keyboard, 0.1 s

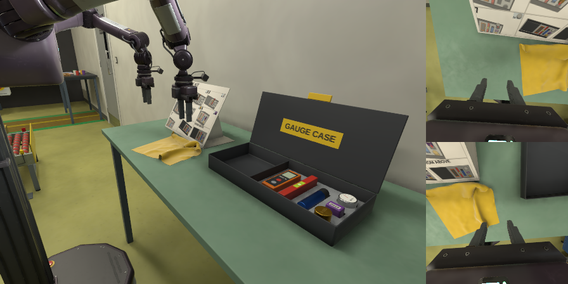R -105 227 860, 0 100 0, 59 0 -81, 44. L -335 227 1179, 0 100 0, 59 0 -81, 44. Base. Camera 1229, 0 36 93, 100 -1 0

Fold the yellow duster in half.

R> a5 f10 s3 q1 x3 L> a1 f11 s18 q1 x3
